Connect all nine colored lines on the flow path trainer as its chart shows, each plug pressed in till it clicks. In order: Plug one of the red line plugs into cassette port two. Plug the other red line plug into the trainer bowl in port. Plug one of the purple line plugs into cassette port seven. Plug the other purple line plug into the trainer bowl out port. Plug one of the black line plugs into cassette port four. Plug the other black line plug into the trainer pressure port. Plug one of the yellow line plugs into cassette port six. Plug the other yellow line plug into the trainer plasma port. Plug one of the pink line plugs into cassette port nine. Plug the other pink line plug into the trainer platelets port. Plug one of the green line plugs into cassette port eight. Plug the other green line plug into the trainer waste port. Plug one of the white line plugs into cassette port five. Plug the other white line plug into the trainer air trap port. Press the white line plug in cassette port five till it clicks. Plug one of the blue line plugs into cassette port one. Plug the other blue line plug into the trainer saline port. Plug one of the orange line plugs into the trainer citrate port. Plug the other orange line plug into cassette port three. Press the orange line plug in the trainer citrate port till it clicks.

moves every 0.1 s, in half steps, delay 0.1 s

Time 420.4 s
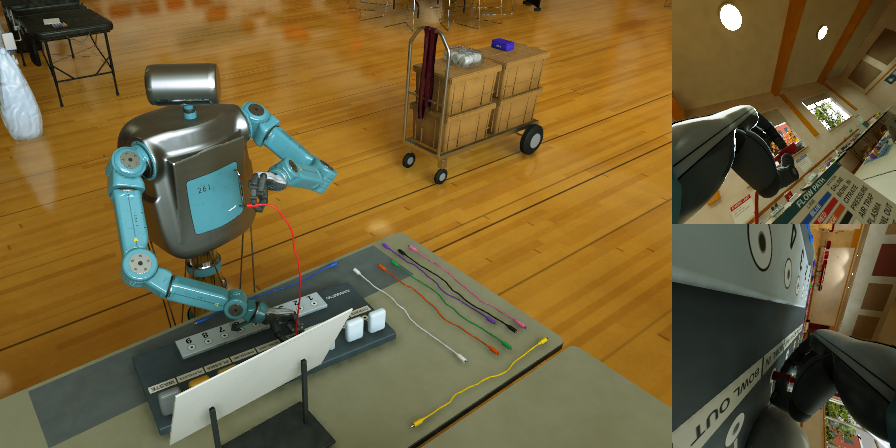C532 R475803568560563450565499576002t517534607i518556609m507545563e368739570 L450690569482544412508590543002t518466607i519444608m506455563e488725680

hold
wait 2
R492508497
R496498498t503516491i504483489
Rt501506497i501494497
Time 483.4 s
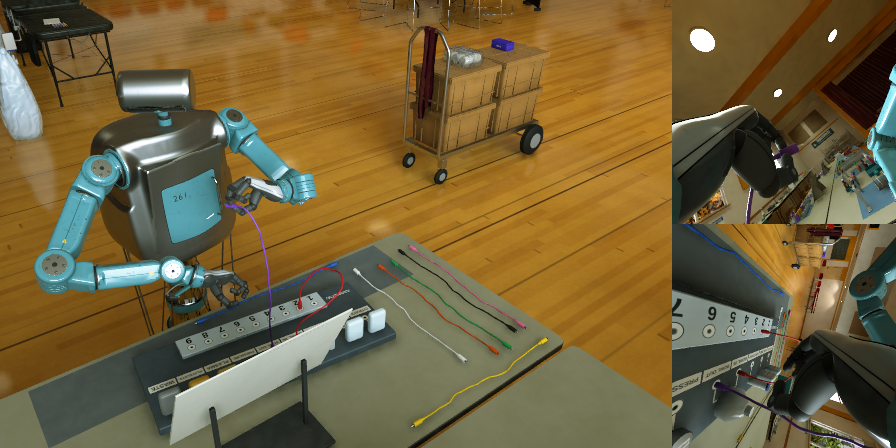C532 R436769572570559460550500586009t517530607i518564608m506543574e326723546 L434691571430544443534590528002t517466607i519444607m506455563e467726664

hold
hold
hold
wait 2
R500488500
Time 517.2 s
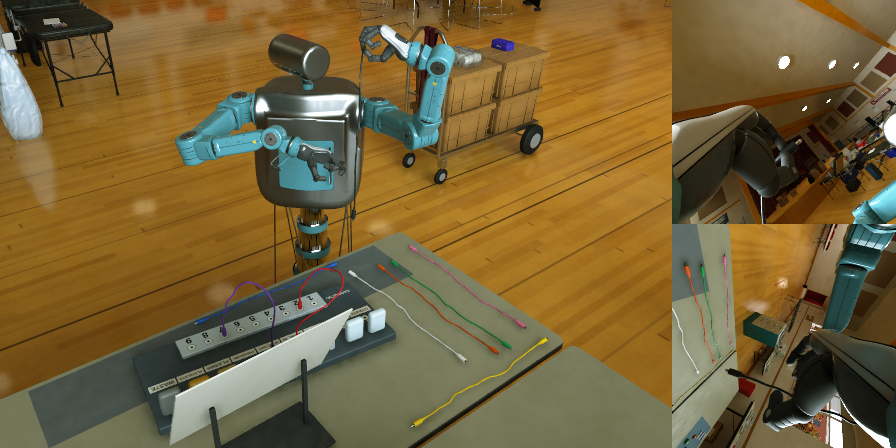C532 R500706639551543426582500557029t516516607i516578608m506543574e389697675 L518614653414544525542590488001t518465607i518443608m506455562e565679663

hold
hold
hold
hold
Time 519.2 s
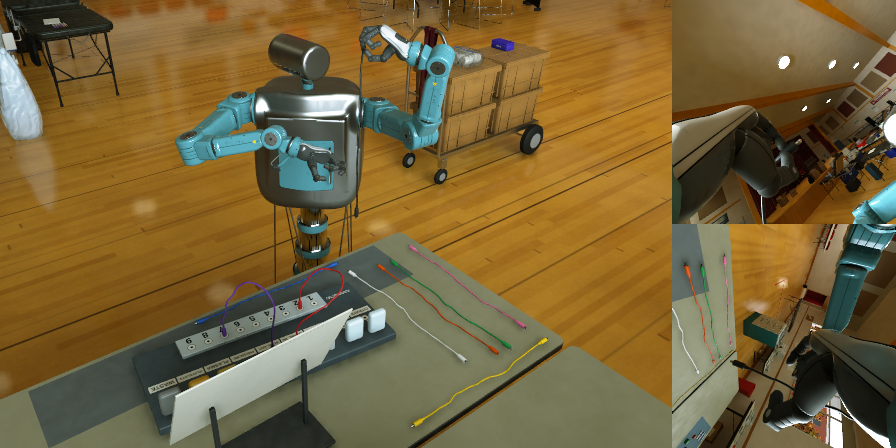C532 R500706639551543426582500557029t516516607i516578608m506543574e389697675 L518614653414544525542590488001t518465607i518443608m506455562e565679663

hold
R502502500
R508510497
R516522495
R527540490
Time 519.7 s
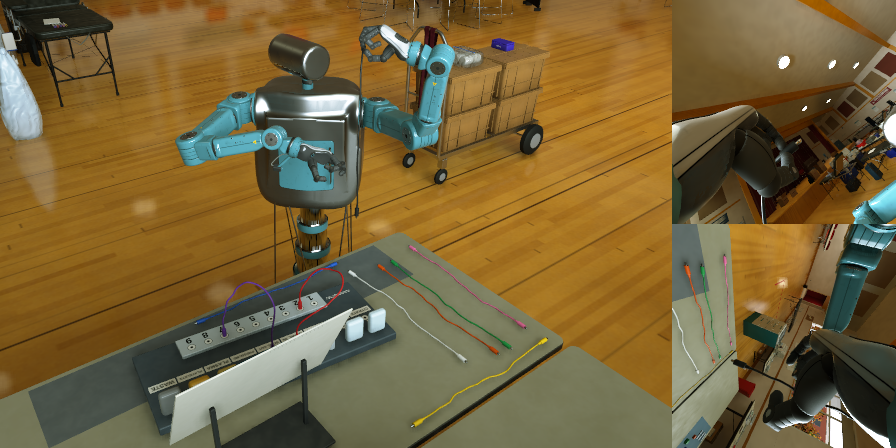C532 R501706639551543426582500557029t516516607i516578608m506543574e389698675 L518614653414544525542590488001t518465607i518443608m506455562e565679663

R539556487
R545564485
R545562487
R533548490 Lt499494497
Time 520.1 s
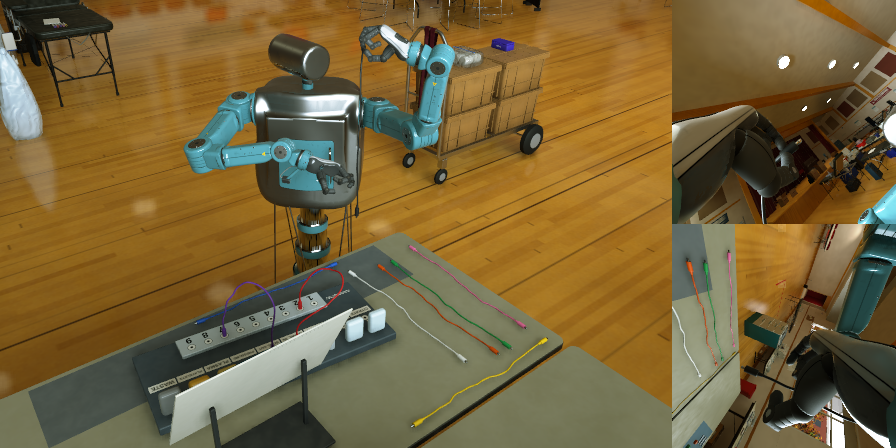C532 R507715637551543426582500557029t516516607i516578608m506543574e396704673 L518614652414544525542590488001t518465607i518443608m506455562e565679663

R520532493
R508514495
R504504500
hold
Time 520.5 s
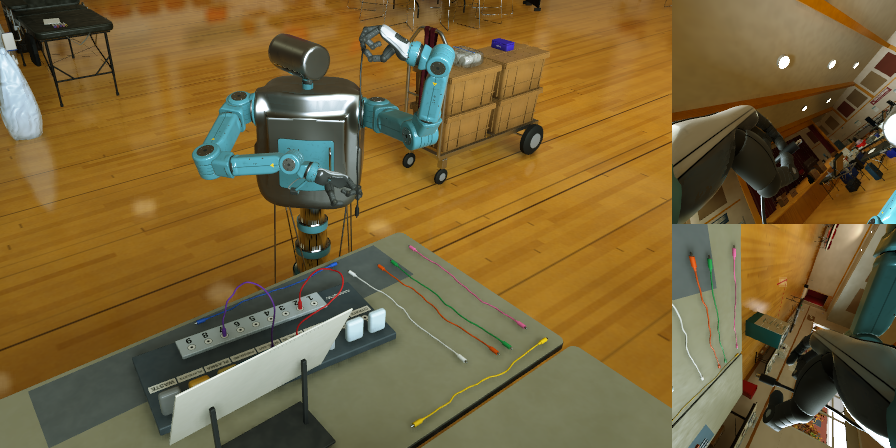C532 R513724635551543426582500557029t516516607i516578608m506543574e401708673 L518614652414544525542590488001t518465606i518443608m506455562e565679663

hold
hold
hold
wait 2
R503508492
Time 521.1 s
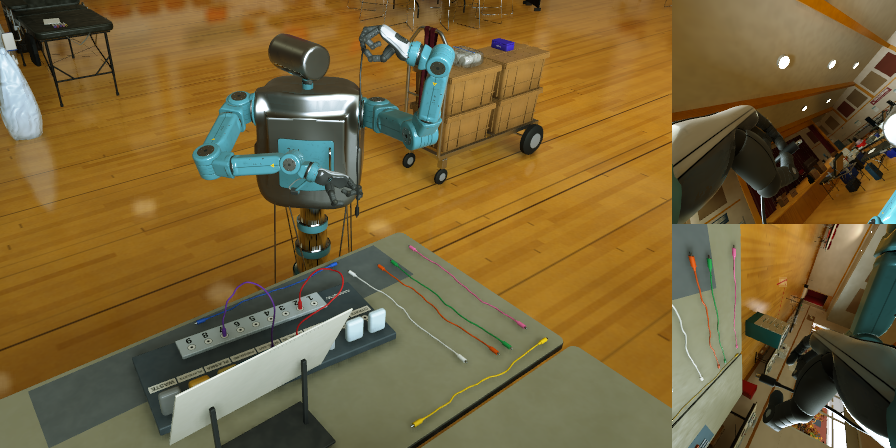C532 R514724635551543426582500557029t516516607i516578608m506543574e401708673 L518614653414544525542590488001t518465606i518443608m506455562e565679663

R509516481
R516518473
R520514469
R522508466
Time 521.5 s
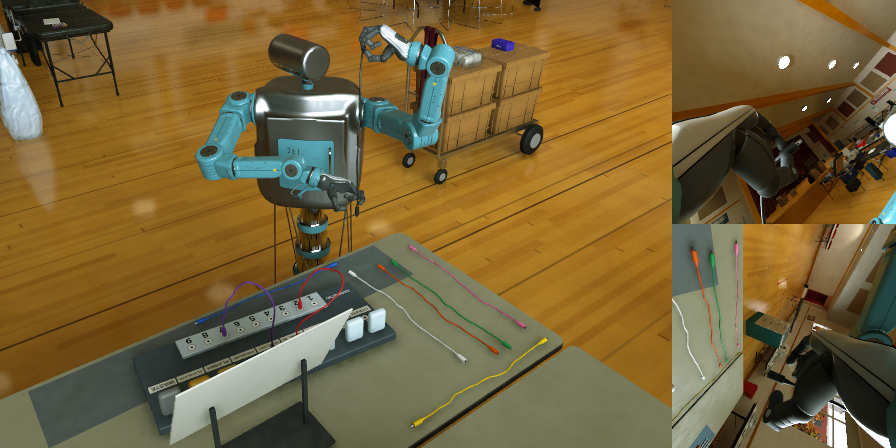C532 R516727631551543426582500557029t516516607i516578608m506543574e404708672 L518614652414544525542590488001t518465606i518443608m506455562e565679663

R520504469t500501500i500497500
R516502475t501504500i500496500
R513502483t501503499i500499499
R505502490t500503499i500497499m500500499
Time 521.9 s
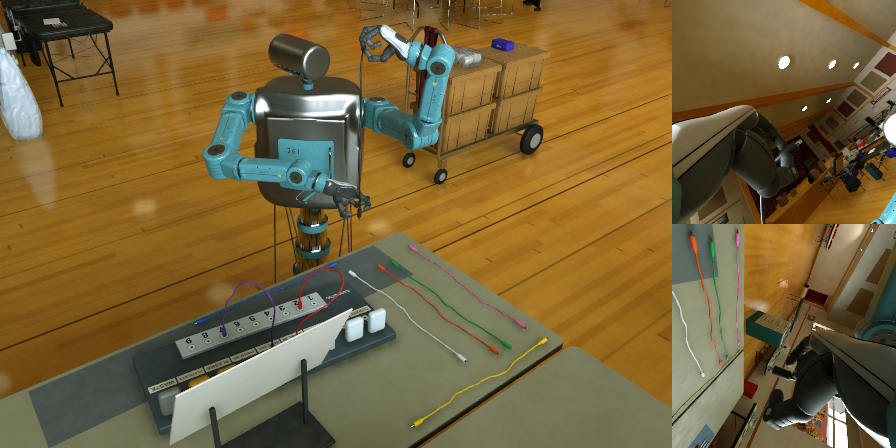C532 R520728625551543426582500557026t516518607i516575608m506543574e409707671 L518614652414544525542590488001t518465606i518443608m506455562e565679663

Ri500499500m500501500
Rt499500500i500498500
Rt500502499i500497499m500500498
Rt501503500i501495500m500499500
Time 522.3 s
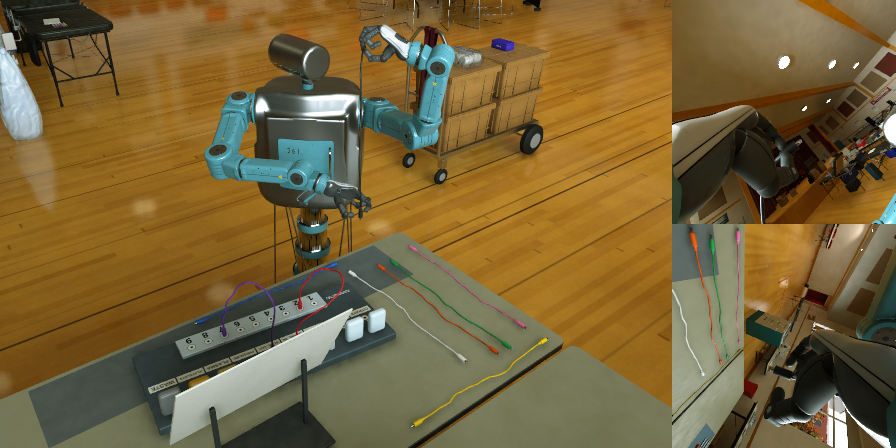C532 R521728624551543426582500557023t516520606i516573607m506544574e411707671 L518614653414544525542590488001t518465606i518443608m506455562e565679663

Rm500500501
Rt501504501i500496501m500500501
Ri500496500
Rt500503500i500495500
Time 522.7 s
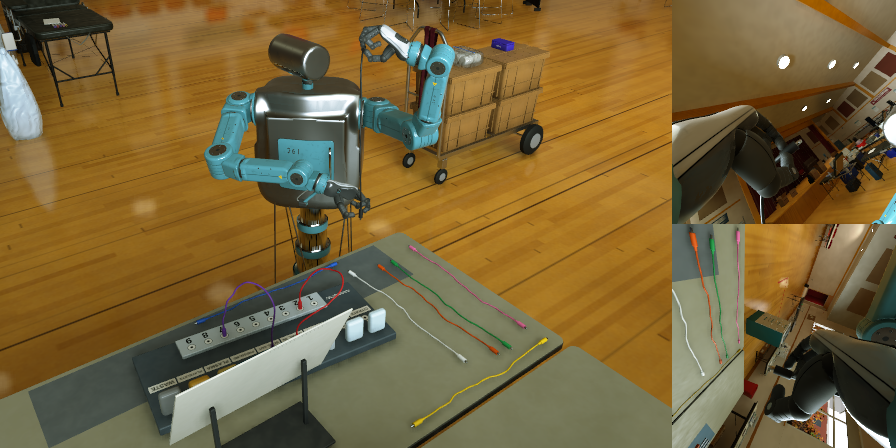C532 R521728624551543426582500557016t517524607i517568608m506544574e411707671 L518614653414544525542590488001t518465606i518443608m506455562e565679663

Rt501503500i501495500
Rt501503500i501495501
Rt501503500i501495500
Rt500503500i500495500
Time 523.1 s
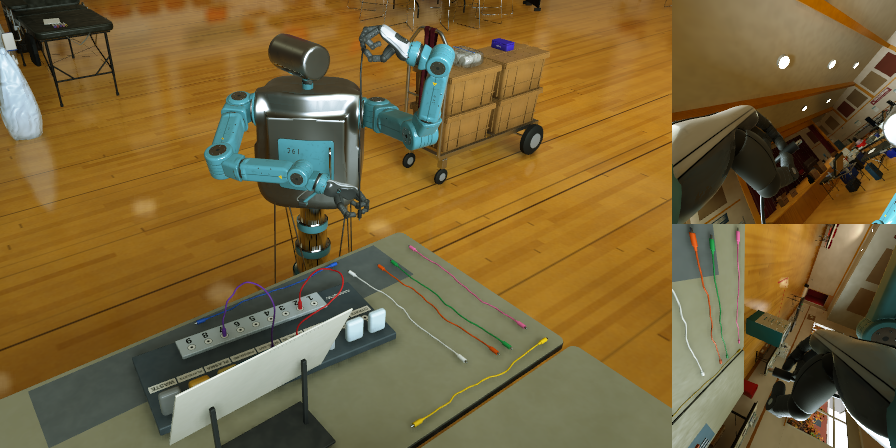C532 R520728624551543426582500557010t518528607i518562608m506543574e411707671 L518614653414544525542590488001t518465606i518443608m506455562e565679663

Rt500503500i500495500
Rt500504500i501495500
Rt500504500i501495500
Rt500500499i500499499
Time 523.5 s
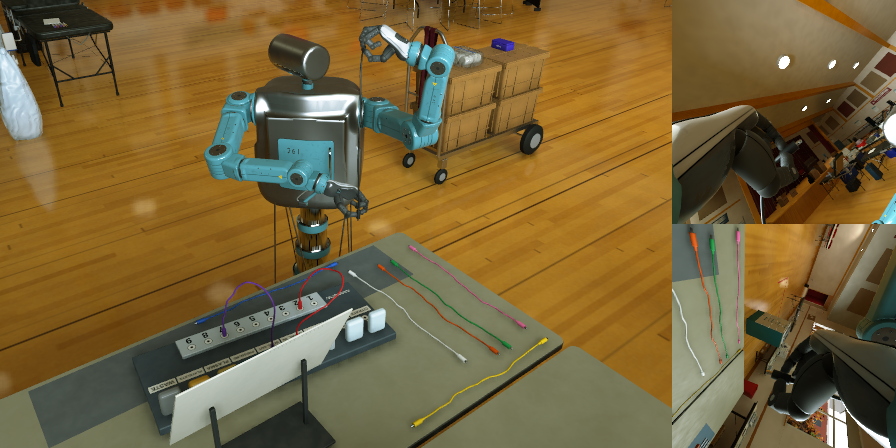C532 R520728624551543426582500557003t518532607i519556609m506543574e411707671 L518614653414544525542590488001t518465606i518443608m506455562e565679663

Rt500502497i500497497m500500498
Rt501505497i501495496m500500497
Rm500500497
Rt500505498i501494498m500500497
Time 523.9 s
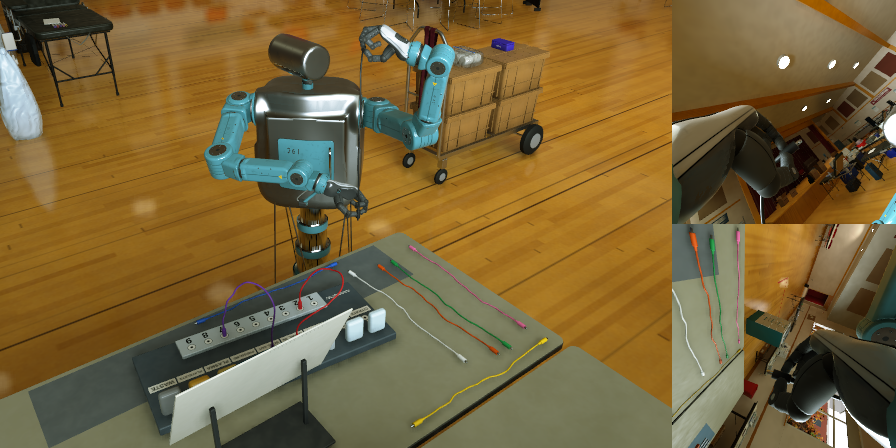C532 R520728624551543426582500557002t518533606i519556607m506544572e411707671 L518614653414544525542590488001t518465606i518443608m506455562e565679663

Rm500500497
Ri501494497m500500497
Rm500500497
hold
